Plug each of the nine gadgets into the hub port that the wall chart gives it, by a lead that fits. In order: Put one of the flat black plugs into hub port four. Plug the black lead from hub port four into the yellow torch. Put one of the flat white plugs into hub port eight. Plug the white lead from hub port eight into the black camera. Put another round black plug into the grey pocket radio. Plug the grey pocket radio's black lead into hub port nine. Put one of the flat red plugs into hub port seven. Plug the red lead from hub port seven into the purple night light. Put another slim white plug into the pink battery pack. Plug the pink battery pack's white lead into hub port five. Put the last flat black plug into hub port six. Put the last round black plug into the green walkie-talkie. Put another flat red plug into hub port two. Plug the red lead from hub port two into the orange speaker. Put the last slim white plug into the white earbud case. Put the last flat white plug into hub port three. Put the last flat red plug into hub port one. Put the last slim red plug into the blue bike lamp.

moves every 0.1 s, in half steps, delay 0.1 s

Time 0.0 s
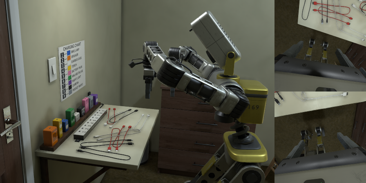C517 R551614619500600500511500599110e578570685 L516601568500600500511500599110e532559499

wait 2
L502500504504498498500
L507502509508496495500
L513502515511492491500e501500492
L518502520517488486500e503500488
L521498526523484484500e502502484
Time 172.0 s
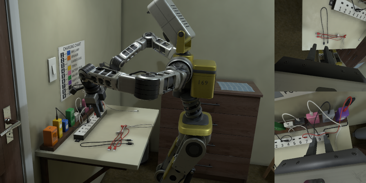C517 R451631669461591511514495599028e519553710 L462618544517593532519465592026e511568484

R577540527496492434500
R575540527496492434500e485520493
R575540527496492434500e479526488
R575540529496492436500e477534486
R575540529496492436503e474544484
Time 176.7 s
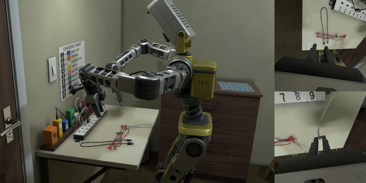C517 R476643660520598505504494600015e512563706 L462618544517593531519465592026e511568484

R422498421503506550500e469482453
R422500421503506550500e469484447
R422500421503506550500
R420500423503506552500
R421504427503506552500
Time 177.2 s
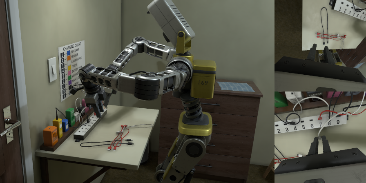C517 R455643639476597508512495599015e504559692 L462618544517593531519466592026e511568484

R426510437503506550500
R436520458504506546500
R450532479504506542500
R467542495503504530500e487540469
R482544502502502518500e492536483
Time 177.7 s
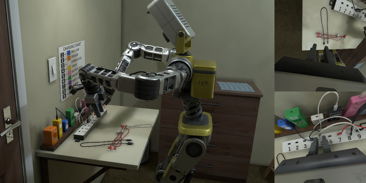C517 R439648626440579512519499598015e496565676 L462618544517593531519466592026e511568484

R492536505501500508500e495528488
R496524504
R500512502
hold
hold
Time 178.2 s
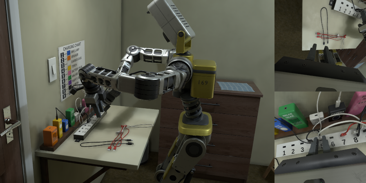C517 R437654627436575513519499598015e495571674 L462618544517593531519465592026e511568484

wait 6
R498502500500500502500
R498506500
R500510500
R500512500
R500516500
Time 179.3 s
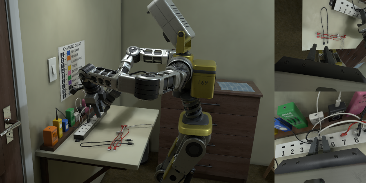C517 R437655627435575513519499598015e495572673 L462618544517593532519465592026e511568484

R502522500e500524502
R502526500e503530508
R504530500e503532508
R504532500
R506526499
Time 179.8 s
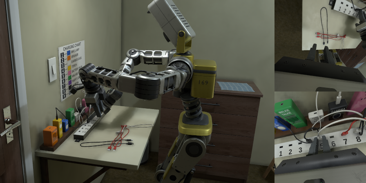C517 R437658627433573513519499598015e496576674 L462618544517593532519465592026e511568484

hold
R506524499
R502512500
R500500502
R500498500
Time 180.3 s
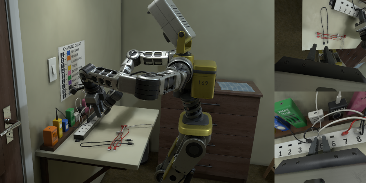C517 R437658627433573514519499598015e496577674 L462618544517593532519465592026e511568484

hold
hold
hold
R500498500500500500510 L509512507495498494500
R502498500 L520526518491496485503
